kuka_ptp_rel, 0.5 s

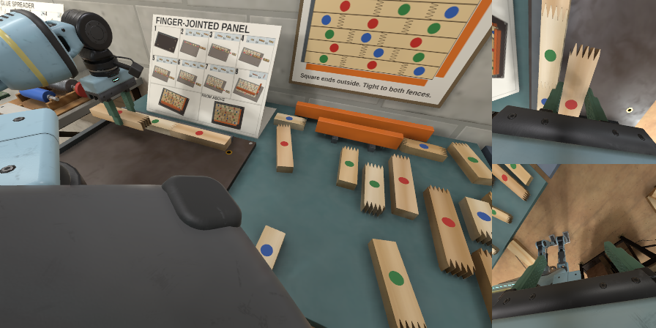R joints 39 130 33 119 145 -98 43, 305 -306 1158, 0 0 -100, 0 -100 0, 110. L joints 117 124 -78 101 93 -98 -79, 181 693 925, -1 1 -100, -83 -55 0, 39. Torso joints 337. Base. Head 57 44. Camera 181 69 1242, 39 61 -69, 84 -54 0

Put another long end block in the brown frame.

R: PTP_REL {A1 -0.15, A2 -0.11, A3 -0.14, A4 0.29, A5 -0.16, A6 0.25, A7 0.07}
L: PTP_REL {A1 2.44, A2 0.66, A3 -7.15, A4 1.47, A5 -2.25, A6 4.70, A7 0.41}
L: GRIP(32.3)
SET_torso({t1 2.0})
